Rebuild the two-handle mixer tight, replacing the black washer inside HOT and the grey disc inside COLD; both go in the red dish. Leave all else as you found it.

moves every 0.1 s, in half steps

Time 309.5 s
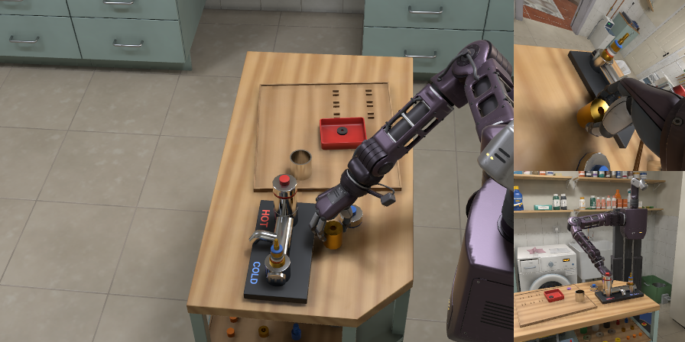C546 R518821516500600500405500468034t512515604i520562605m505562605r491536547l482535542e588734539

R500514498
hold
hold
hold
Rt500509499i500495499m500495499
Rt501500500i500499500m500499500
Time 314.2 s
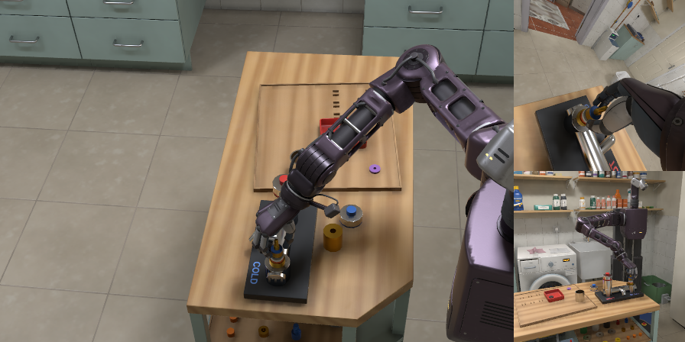C546 R488805494500600500409500460024t513520605i520557605m506557605r491534555l482533550e560732536

Rt500505500i500495500m500495500
Ri500495500m500495500
Rt500502500i500494500m500494500
Rt500504499i500498499m500498499
Rt500509498i499497499m499497498r500500498l500500499
Rt501514496i499496498m499495497l501500498
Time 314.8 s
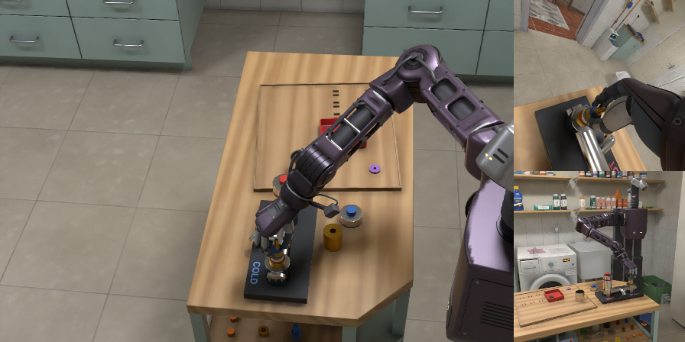C546 R488805494500600500409500460018t513522605i520553606m506553606r491534555l482533550e560732536

R502494498t501513496i499495498r500500497
R501482496t501513497i499493498m500493498l501501498
R503470496500494500500t500511497m500493497r500500498l501500498
R512462497500484500500r500500498
R526468497500474500500r500500498l500500498
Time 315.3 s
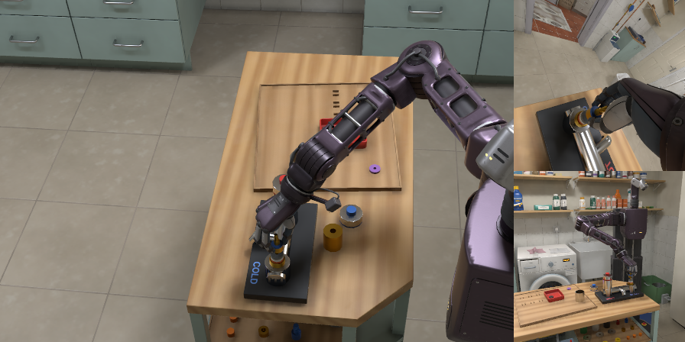C546 R489800494500600500410500455016t513524604i520553605m505553605r492534552l483533547e562730536

R542480499500466500500
R554494497500462500500t501512497r500500498l500500498
R560500496500462500500
R560508496502462498500
R558516495500460500500r500501498l500501499
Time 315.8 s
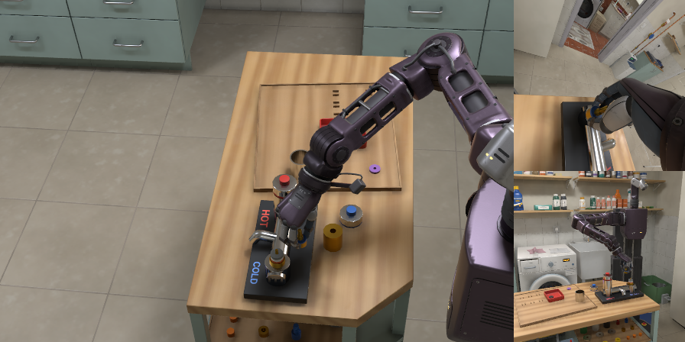C546 R501798494500600500428500431016t513523604i520553605m505553605r492534549l482533544e571728539

R552528495500460500500e523510503
R544538496500460500500
R534550498502466500500
R524562499500474500500
R520570499500484500500
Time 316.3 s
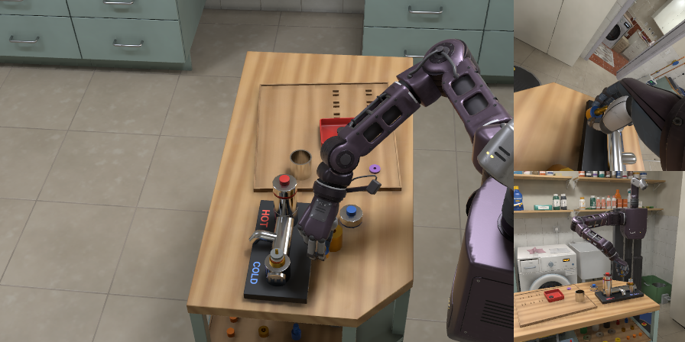C546 R512809494500600500452500412016t513523604i520553605m505553605r492535548l482534544e573733539

R518574498
R518570496
R512554497
R506532497
hold
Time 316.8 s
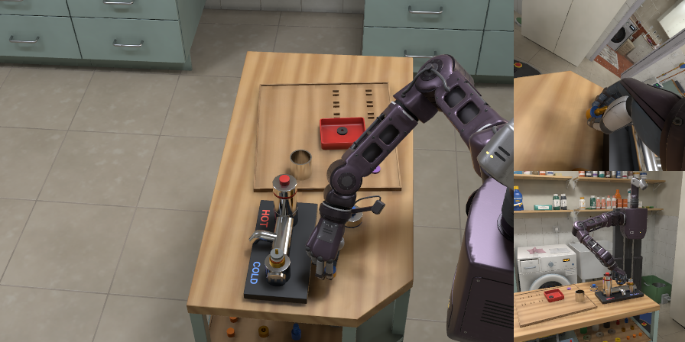C546 R515824493500600500455500411016t513523604i520553605m505553605r492535548l482534544e571740537

R500502498
hold
hold
R500506498e494498499
R500514498
R500518498
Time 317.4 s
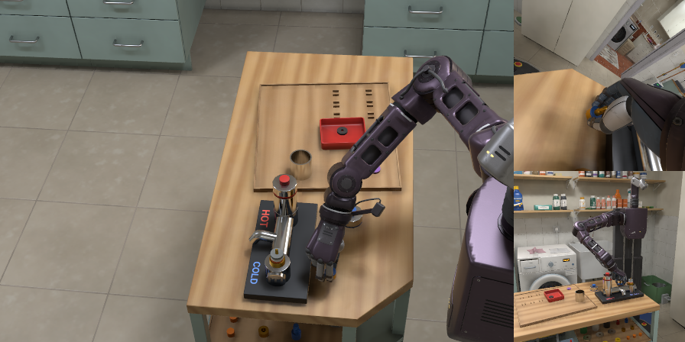C546 R515825494500600500455500411016t513523604i520553605m505553605r492535548l482534544e570740537

R500516498
R500508498
hold
hold
R502500498t500510498i499495499m500496499r500501499l500501499
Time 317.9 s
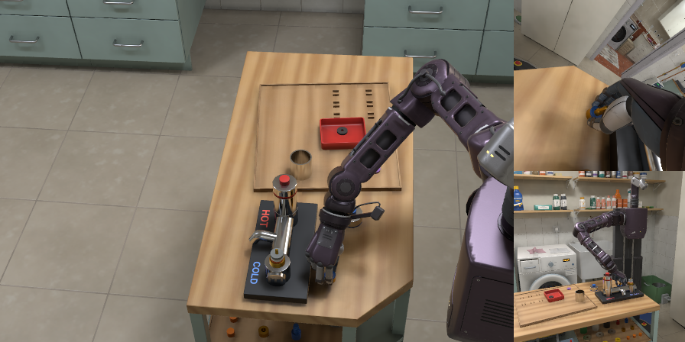C546 R515828493500600500454500411016t513523604i520553605m505553605r492535548l482534544e569742537

Rt500503500i500498500m500498500r500501500l500501500
Rt500499500i500501500m500501500r500499500l500500501
Rt500497500i500504500m500503500r500499500l500499501
Rt500496500i500506500m500505500l500499500
Rt500489499i500513499m500513499r500500503l500500501
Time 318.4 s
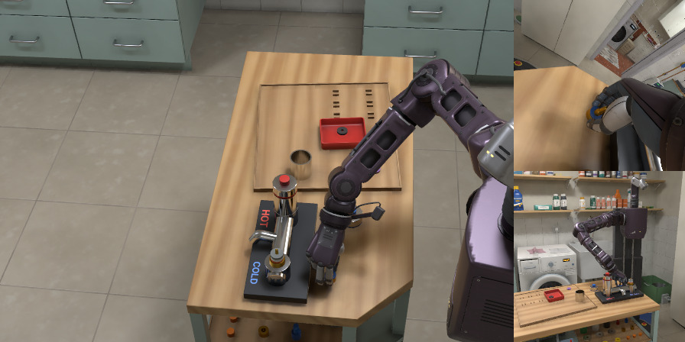C546 R515828494500600500454500411023t513520605i520556606m505556605r492534548l481534544e569742537

Rt500492500i500510500m500510500l500500501
Rr500501505l501499505
Rt500499500r500500505
Rl500500503
R500496498l500500501
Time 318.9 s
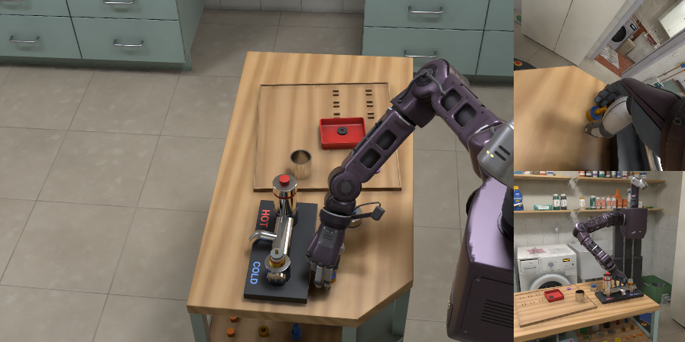C546 R515828493500600500454500411040t513513605i520566606m505565605r492534554l482533548e569742537

R500478498r500500501l500500501
R500454498r500500501
R498428498
R494414497l500500501
R486418498500504500500e513460506
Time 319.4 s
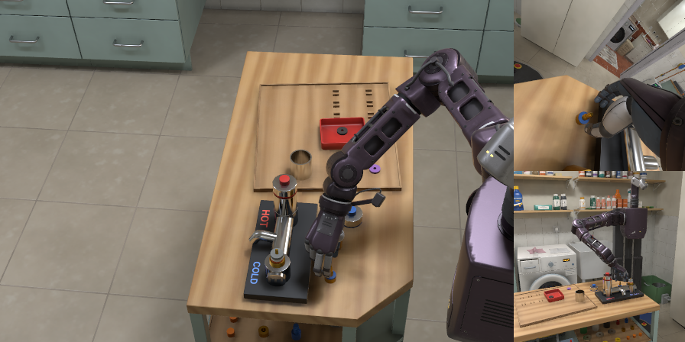C546 R514816494500600500454500411040t513513605i520566606m505565605r492534555l482533550e573736538

R479428497500512500500
R473442497500524498500
R467452498500534498500
R458464499500538500500
R451474498500538500500
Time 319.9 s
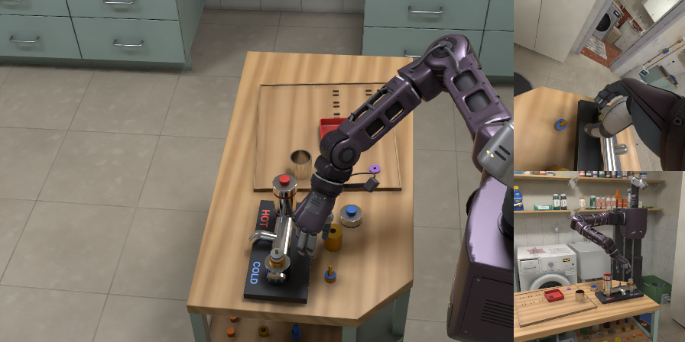C546 R507802494500600500437500423040t513513605i520566606m505565605r492534555l482533550e573729539

R447484499500540500500
R445492497500540500500
R443498497500540500500
R445498497500538500500
R451498498500536502500
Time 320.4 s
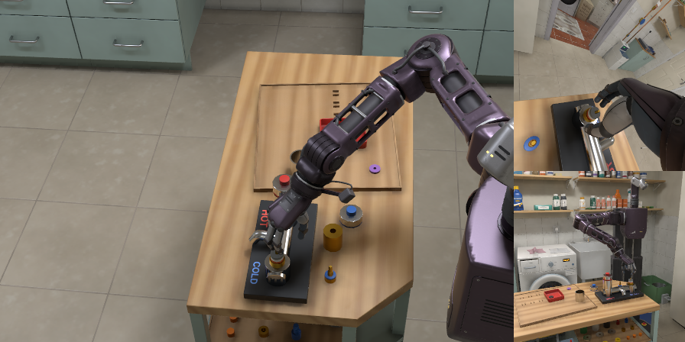C546 R493799494501600500415500448040t513513605i520566606m505565605r492534555l482533550e564728537

R462498499500528502500e475504493
R478500499500518502500e481498494
Re492498497
R499498496
hold
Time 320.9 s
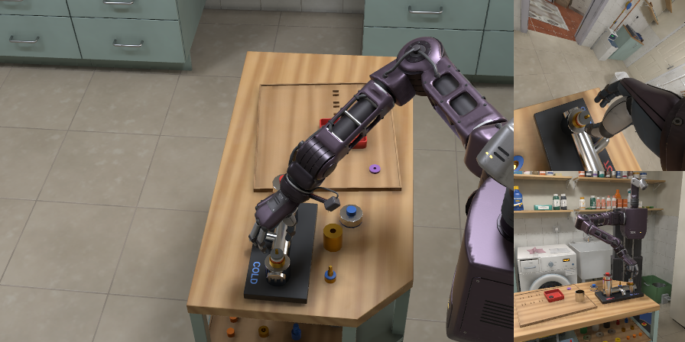C546 R488799494500600500408500460040t513513605i520566606m505565605r492534555l482533550e561728536

hold
hold
R500514498
R500526500
R500534500
R502534498
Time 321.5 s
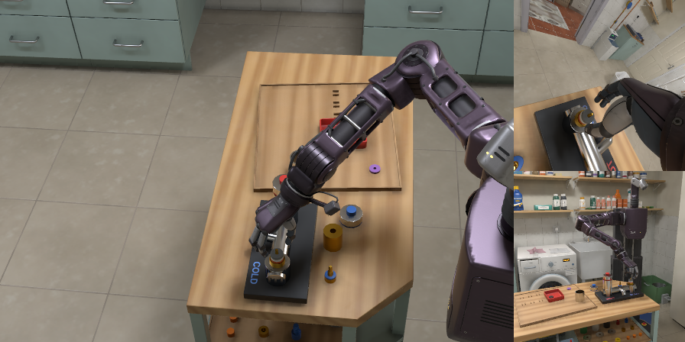C546 R488804494500600500409500460040t513513605i520566606m505565605r492534555l482533550e560730536

R502530498
R502522498
R500512498
hold
hold
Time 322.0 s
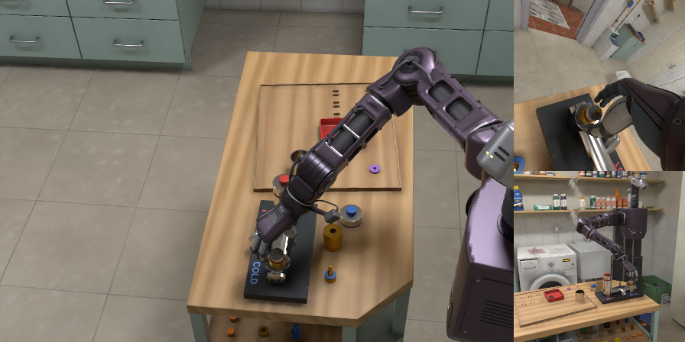C546 R488809494500600500409500460040t513513605i520566606m505565605r492534555l482533550e559733535

hold
Rt500505500i500494500m500495500
hold
Rt500505500m500495500
Rt500505500i500494500m500495500
Rt500504500i500494500m500495500
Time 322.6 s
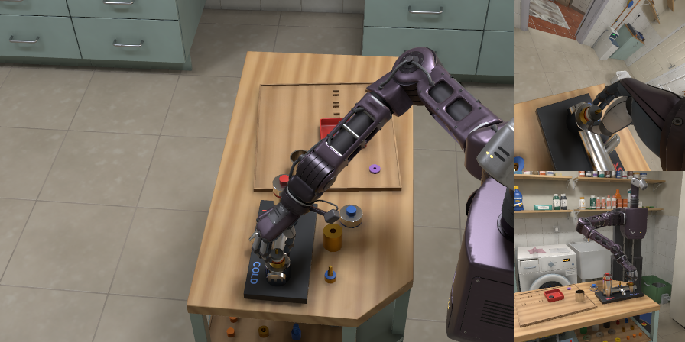C546 R488808494500600500409500460027t513519605i520558606m505559605r492534555l482533550e559733535

Rt500504500i500494500m500495500
Rt500505500i500494500m500495500
Rt500505500m500495500
Rt500500499i500499500m500495500
Rt500505499i499496499m500498499
Rt501510497i499494498m500497498r500500498l501500498
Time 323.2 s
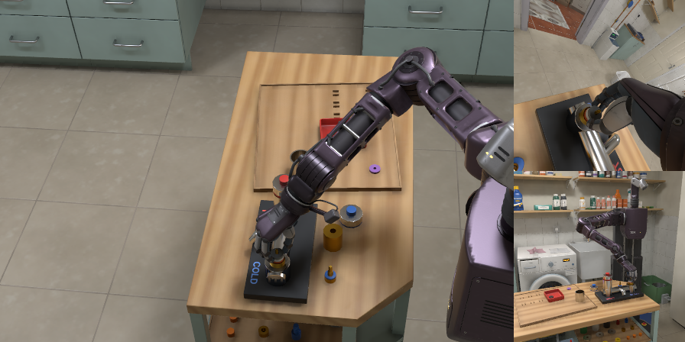C546 R488808494499600500409500460020t513521605i520554606m505554606r492534555l482533550e559733535

hold
R501494496r500500497
R501482496t500508498m500496498l501500498
R502472498r500500498
R502468498500502498500r500500498l500500498
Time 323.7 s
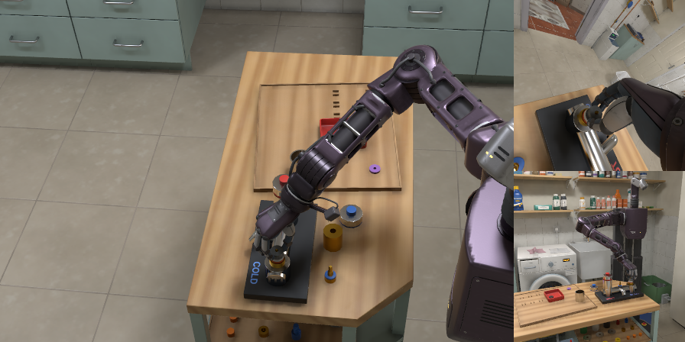C546 R488806494500600500408500460019t513522604i521553606m505554605r492534552l483533547e560732536

R502462504500506498500
R506454513500514500500r500500498l500500498
R512448529500522500500
R520448548500528500500r500500498l500501498
R527450569500532500500
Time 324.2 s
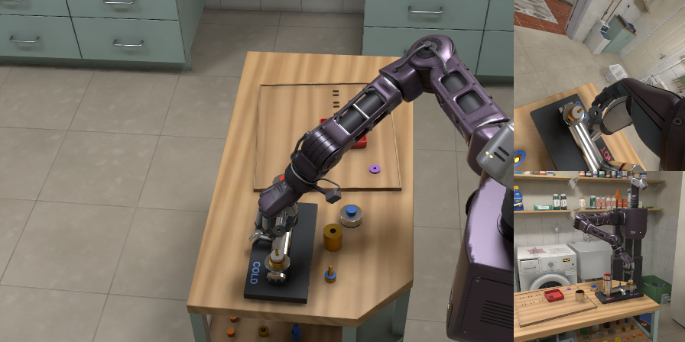C546 R490795500500600500404500473019t512522604i521553606m505554605r492534550l482533545e567728538

R533454588500536500500
R537464600502540500500t501508498r499501499l500501499
R540476610502542500500e577496504
R540490610500542500500t501510498e567500504
R540496612500542500500r500501499e561502500
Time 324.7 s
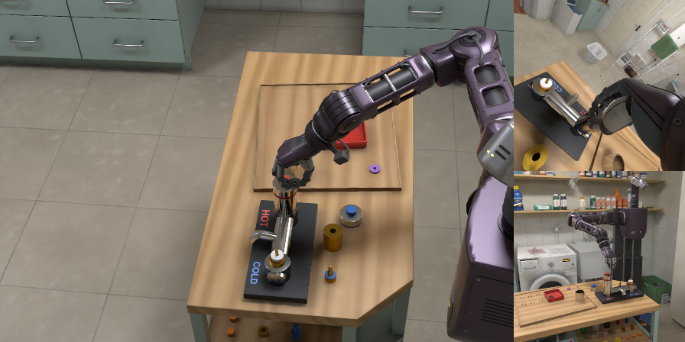C546 R499787525500600500400500506019t513522604i521553606m505554605r491535548l482535543e586726540

R540504610502540500500i498494498e552506499
R540508610502540500500t502511498m500495499r500501499e542506499
R540518608502542500500r500501499
R537532604500542500500t502512497
R537546602500542500500i499493498m500495498
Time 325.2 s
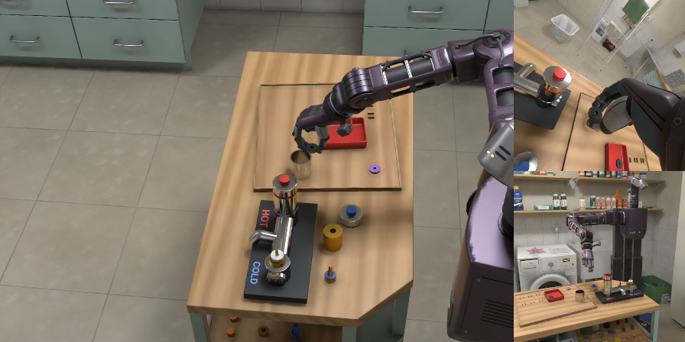C546 R509791552500600500408500540018t513522605i520553606m505554605r492536547l482535543e595728539

R537554600502542498500t501512497
R534556596502542500500
R534558596502542500500t500512497
R534558594502542500500
R534558596502542500500e454514504
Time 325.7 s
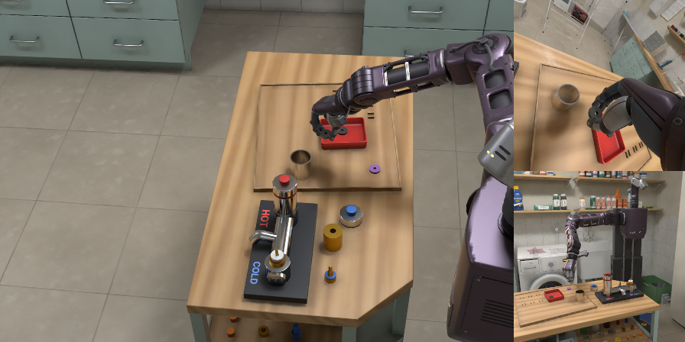C546 R519805577500600500429500570018t513522605i520553606m505554605r492536547l482535543e592730539

R532554591502540500500
R529548583502536500500
R522538566502528500500
R516528546502520500500
R507516525500512500500
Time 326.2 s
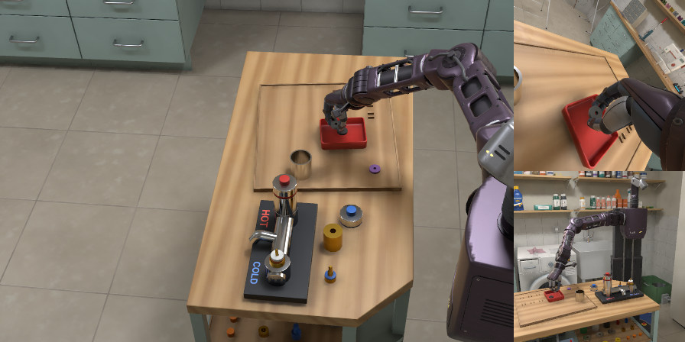C546 R526816597500600500451500587018t513522605i520553606m505554605r492536547l482535543e580735539

R503506510
hold
R499498496502500500500
hold
hold
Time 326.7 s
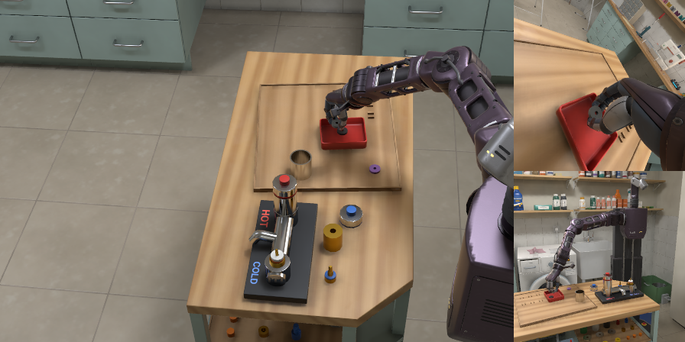C546 R526817598500600500453500588018t513522605i520553606m505554605r492536547l482535543e579737539

R496510497
R494522497
R494532497
R498530496
R499526496
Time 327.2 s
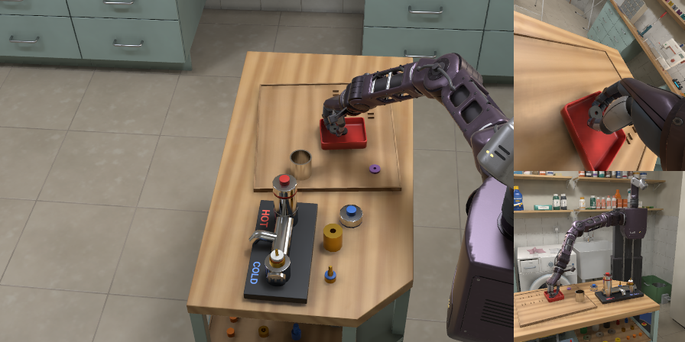C546 R525823598500600500453500588018t513522605i520553606m505554605r492536547l482535543e575740538

R501522496
R501514496
hold
hold
hold
Rt501509498i500495499m500496499
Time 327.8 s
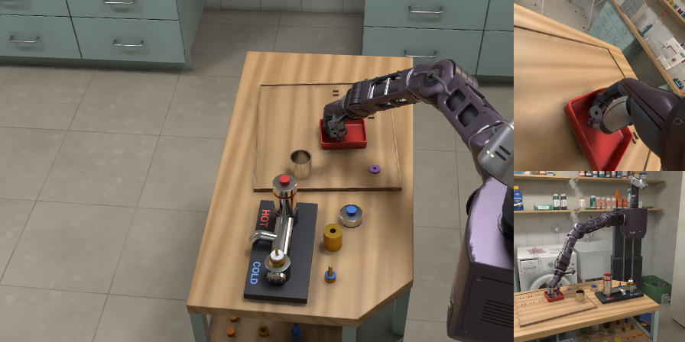C546 R525826598500600500453500588018t513522605i520553605m505554605r492536547l482535543e573743537

Rt500503499i500498499m500499499
Rt500499500i500501500m500501500
Rt500497500i499503500m500503500
Rt500495500i499505500m500505500
Rt500494500i500509500m500507500r500499504l500499501
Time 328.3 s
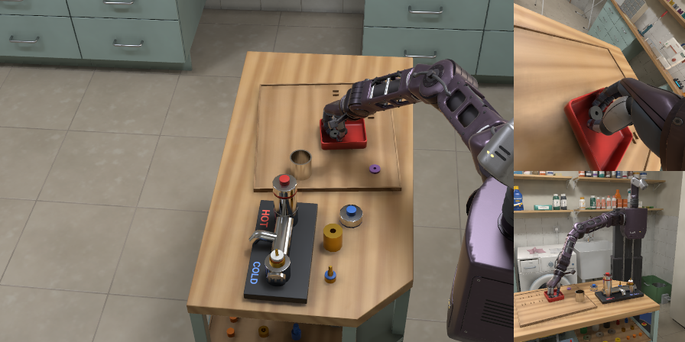C546 R525826598500600500453500588023t512520604i520555605m505557605r492536547l482535543e573743537

Ri500509500m500505500r500499503l500498504
Rt500496500i500507500r500498506l500499504
R500496498i500504500r500500503
R500484498r500500503l500500501
R500470498t501500500i500502500r500500503l501499503
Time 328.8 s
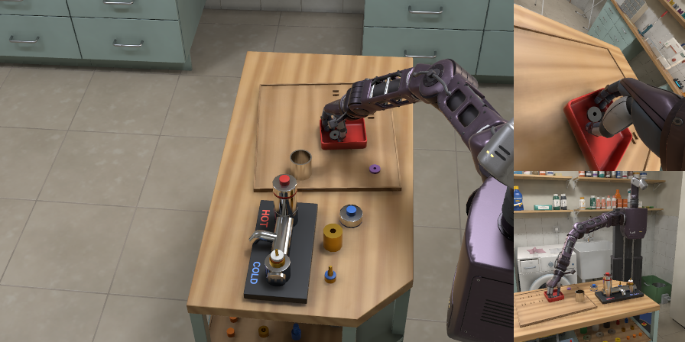C546 R525825598500600500453500588035t512515604i520564605m505561605r492535553l482533547e573742537

R501462496t501507499i500498499m500498499
R501462496t500503500i500497500m500499500r500499502
R499474496t500504500i500498500m500498500e508482503
R499488496t500499501i500498501m500501501e500492502
Rt500499500m500501500e498498500
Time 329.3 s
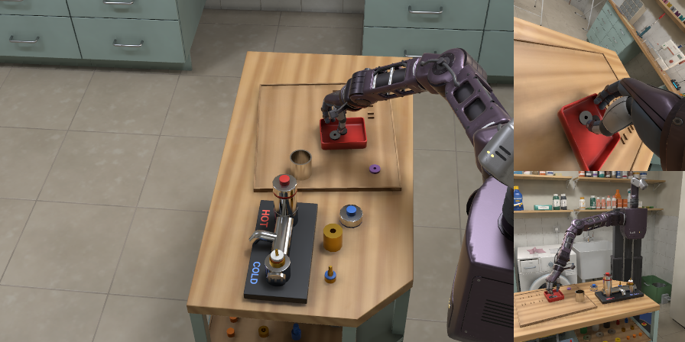C546 R525818598500600500453500588030t513519604i520562605m505560605r492534556l482532550e577737538

hold
hold
Rt500499500i500501500
Rt500493501i499508501m499493497
Rt500485502i497517501m499482483
Rt500477500i495523499m499476467
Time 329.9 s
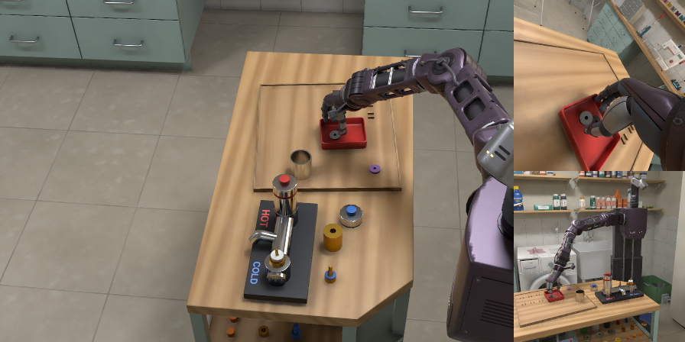C546 R525818598500600500453500588040t513508606i518573607m505548595r492534556l482532550e577737538

Ri496520497m500483462
Rt500486497i496512497m501493475
Rm501499488
hold
hold
